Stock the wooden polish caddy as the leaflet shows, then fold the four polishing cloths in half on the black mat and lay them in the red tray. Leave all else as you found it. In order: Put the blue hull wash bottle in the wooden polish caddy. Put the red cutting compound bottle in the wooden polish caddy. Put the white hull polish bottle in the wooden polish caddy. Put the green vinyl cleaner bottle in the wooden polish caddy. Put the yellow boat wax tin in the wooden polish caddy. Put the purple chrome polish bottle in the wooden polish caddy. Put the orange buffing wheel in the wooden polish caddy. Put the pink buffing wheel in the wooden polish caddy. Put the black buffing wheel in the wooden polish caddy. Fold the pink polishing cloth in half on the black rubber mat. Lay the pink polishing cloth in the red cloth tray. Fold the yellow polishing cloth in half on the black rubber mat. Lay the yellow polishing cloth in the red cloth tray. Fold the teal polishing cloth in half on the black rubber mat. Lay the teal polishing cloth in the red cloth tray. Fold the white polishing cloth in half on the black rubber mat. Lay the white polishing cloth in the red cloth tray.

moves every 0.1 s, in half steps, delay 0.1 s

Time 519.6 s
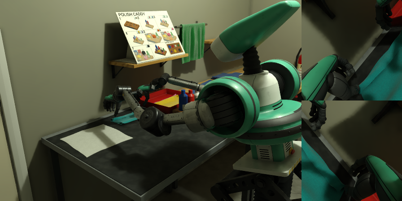C518 R482631645478595522414470541030t515524624i521570625m504570625r487570622l472572610e592603594 L445632606478595521544529415032t515476625i521430625m504430626r487429622l473427609e503604500

R509498495 L509498495e495500491 B504502500
hold
hold
hold
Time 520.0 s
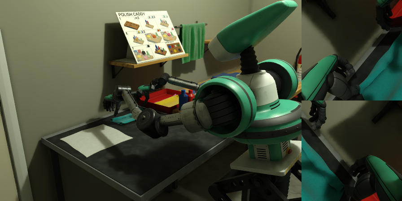C518 R482631645478595522413471541030t515524624i521570625m504570625r487570622l472572610e592604596 L445631606478595521544529415032t515476625i521430625m504430626r487429622l473427609e500605498

hold
hold
R503500497497500497500i500499500m500499500r500499500l500499500 L501500499499500499500t500499500i500501500m500501500r500501500l500501500
R503502494496500496500t500502500i500498500m500498500r500498500l500498500 L504502499496500496500t500497500i500502500m500503500r500503500l500502500
R504504493493500493500t501503500i500499500m500499500 L506504497493500493500t500496499i500501500m500501499l500503500
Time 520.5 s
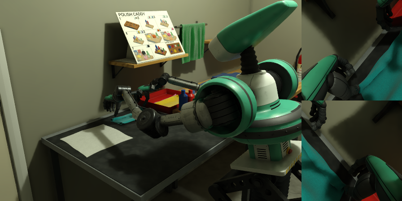C518 R482632644479596520413473541029t515524624i521569625m504569625r487569622l472571610e592604596 L446632606479596520544527415030t515475625i521431625m504431626r487430622l472428609e500605499

R507506490490502490500t501509498i500497499m500499499r500497500l501497500 L507506496490498490500t501490498i500504499m500502499r500503500l500504500
R509506489490502490500t500502500i500497500m500497500 L506508495489498488500t500498500i500503500m500503500r500502500
R506506489490500490500t500505499m500498500r500496500l500496500 L507506496490500490500t500496499i500502500m500502500r500503500l500503500
R507506490489500488500t500497501i500501501m500500501 L509506495490500490500t499502501i500499501
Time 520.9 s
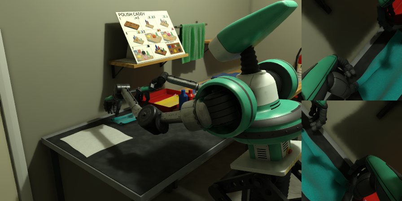C518 R484633642486598514412481543022t515530623i521566625m504567625r487567622l473569610e590603595 L447633605486598514547519414021t515470624i521434625m504433625r487433622l472432609e500602501

R507506488489500488500t500501501i500497501m500496501r500497500l500497500 L509506495488498490500t500499500i500504500m500504500r500504500l500503500
R509508489490502490500t500499500i500499500m499500500 L507506496489498491500t500501500i500502500m500501500
R507506490489502491500t501509498i500494498m500497499r500498500l500498500 L509506497490500490500t501494499i500504499m500501500l500503500
R506508492490500493500t500503501i500497500m500497500 L504508496492500491500t500500501i500501500m500501500
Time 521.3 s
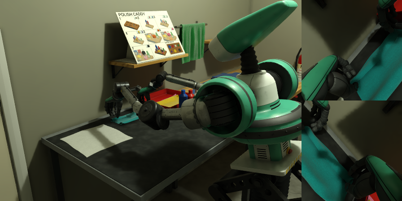C518 R486635640494600505411493545018t515531623i521563625m504565625r487563622l472565610e587600594 L450635603495600505548507413018t515469624i521436625m504436625r487437622l472435609e502598505

R504508493493500493500t500506498i500495499m500497499 L503508497495500494500t500497500i500502500l500501500
R503510497t499497501i500501501m500499500 L503510497497500497500t501489496i500507498m500504499
R501510499t499498500i500500501m500499500 L501510499499500499500t500499500i500499500m499500500
R500512500i500501501 L500512500t500493498i500503499m500501499
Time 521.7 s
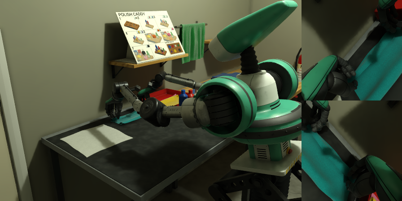C518 R486638639498600502411497545014t515533624i521562625m504562625r487562622l472564610e586600593 L450638603498600502548503412007t516461622i521441624m504438624r487438622l472436609e503597507

R500512500t500499501 L500510500t499507503i500498502m500500501
R499512499499500499500 L500510500t500500501i500501500m500501500r500504500l500504500
R499512499 L500510500499500499500t500506502i500498501m500500501r500501500l500500499
R500508500 L500508500i500499500l500499500
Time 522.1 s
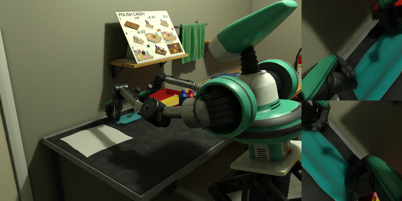C518 R486640638498600502411498545014t515532625i521561626m504561625r487562622l472564610e585600593 L450640603498600502548502412011t515465624i521440625m504439625r487440622l472439609e504597508

R503506500 L500506500r500498500
R503506500
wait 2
R501506501t500497500i500503500m500503501r500502500l500502500 Lt500504500i500497501m500497501r500498500l500498500
Rm500504501 Lt499505500i500496501
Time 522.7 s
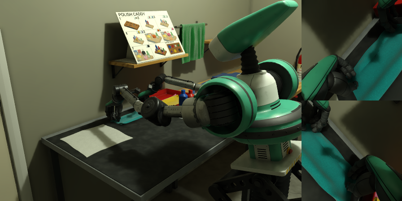C518 R486640638498600502411497545014t515532624i521561626m504561625r487562622l472564610e586600593 L450641603498600502548502412014t515467624i521439625m504438625r487438622l472436609e504596508

Rt500496500i500504500m500504501
Ri500503500m500504501 Lt500504500i500496500m500497500
Rt501495499i499505499m500506500r500503500l500503500 Lt500505500i500494500m500494500r500497500l500497500
Rt501495499 Lt500505500m500494500
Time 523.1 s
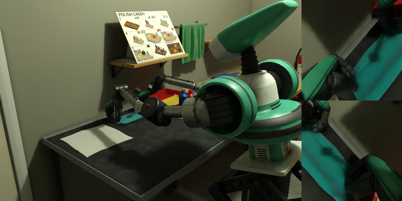C518 R486640638498600502411497545020t515530624i521565625m504565625r487564622l472567610e586600593 L450641603498600502548502412021t515471624i521436625m504436625r487436622l472434609e504596508

Rt500495500 Lt500505500i500495500m500494501
R501504501t500497501i500503501r500499500l501499500
Rt500506499i501498500m500499500r500496500l501496500 Lt500502500r500502500l500502500
Rt501515497i500493499m500496499 Lt501494500i500503500m500501500r500504500l500504500
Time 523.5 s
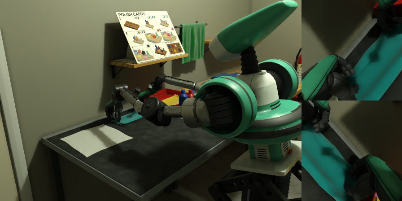C518 R486641639498600502411497545026t516527624i521568625m504567625r487565622l473567610e586600593 L450641603498600502548502412028t515474624i521432625m504432625r487434622l472432609e504596508

Rt502523493i500489497m500494498 Lt501487498i500507499m500503500
Rt501516495i500492498m500495499 Lt502480495i500511498m500505499
Rt500506498i500497499r500501500l500501500 Lt501486496i500508498m500504499
R501504501t499492503i500504501m500502501r500503500l500503500 Lt500500499i500500499m500500499r500498500l500498500
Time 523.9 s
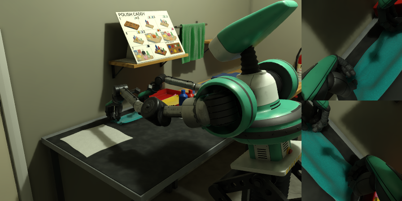C518 R486641639498600502411497545000t517546618i521559623m504562623r487563622l473565610e586600593 L450641603498600502548502412004t516458620i521441624m504436624r487437622l472435609e504596508

Rt499482506i500508503m500506502r500505500l500505500 Lt499514504i500492502m500497501r500495500l500495500
Rt499481505i500509502r500505500l500505500 Lt499517504i500490502m500496501r500494500l501494500
Rm500505502 Lm500496502
Rt499492501i500504501m500504501 Lt500507501i500494501m500496501
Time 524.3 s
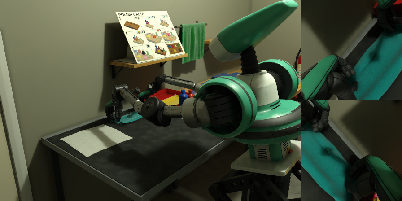C518 R486641639498600502411497545022t516530624i521567625m504567625r487568622l473570610e585600593 L450641603498600502548502412023t515471624i521433625m504433625r487432622l473430610e504597508

Rt499494501i501503501 L499502501t500505501
Rt499494501m499503501 Lt500505501m500496501
Rt499491501i501505500m499505501r500503500l500503500 Lt499507501i500495501m500494501r500498500l500498500
Rm499505501 Lt499507501i500494501
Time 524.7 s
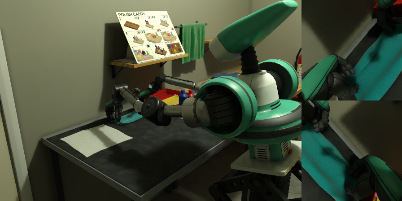C518 R486640639498600502411497545028t515526624i521569625m504569625r487569622l473571610e585600593 L450641603498600502548502412029t515474624i521430626m504430625r487431622l473429609e504596508

R501504501t500492501i500505501m500505501 Lt499507500m499495500
Rt500493501 Lt500506500
Rt500491500i499504500m500506500r500502500l500502500 Lt500508500i501496499m500496500r500497500l500497500
Rm500505500 L497502500m500499500
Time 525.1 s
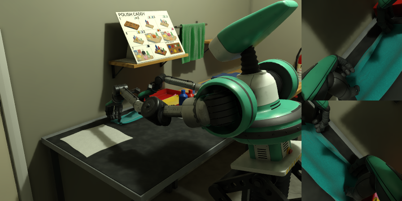C518 R486640639498600502411497545037t515521625i521573626m504573626r487572622l473574610e585600593 L450641603498600502548502412039t515479624i521427626m503425625r487429622l473427610e504596508

R500506503 Lt500506500m500501500
Lt500502500i500499500m500501500r500501500l500501500
Rt500502500i500498500m500501500r500496500l500497500 Lt500494500i499504500m500501500r500504500l500504500
R503504500t501509499i500495499m500498500 Lt501487498i499507499m500502499
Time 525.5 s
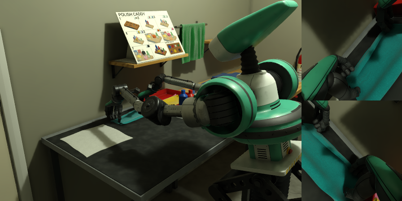C518 R486641639498600502411497545041t515519624i521575625m504575625r487572622l473575610e585600592 L450641603499600501548502412042t515481624i521424625m504426625r487428622l473426610e504596508

Rt501515498i500492499m500496500 L500502500t501481497i499510499m500504499
Rt501515497i500492498m500496499 Lt501486497r500502500
Rt500508498i500496499r500501500 Lt500494499i500503500r500501500
Rt500496501i500502501m501500500r500503500l500502500 Lt499506501i500497500m500499500r500497500l500497500
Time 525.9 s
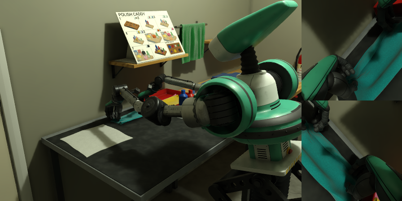C518 R486641639498600502411497545021t516534622i521567624m504572624r487569622l473572610e585600592 L450641603499600501548502412019t516465621i521433624m504429624r487431622l473429610e504596508

R501502501t499487503i500507502m500503501r500506500l500505500 Lt499514503i500493501m500496501r500494500l500494500
Rt499485502i500508501r500506500l500506500 Lt499516503i500492501m500495501r500494500l500494500
Rt499488501i500507500m500503501 Lt500513502i501493501
Rt500489501i501506500m500503501 Lt500510500
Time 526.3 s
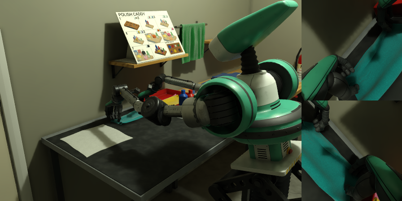C518 R486641639498600502411497545036t515523624i521574625m504574625r487576622l473578610e585600592 L450641603498600502548502412038t515478624i521425625m504425625r487425622l473423610e504596508

Rt500491501 Lt500508500i500499500
Rt500492501 Lt500507500i500501500
Rt500490501m500505501r500502500l500502500 Lt500508500i500499500m500498500r500497500l500497500
hold
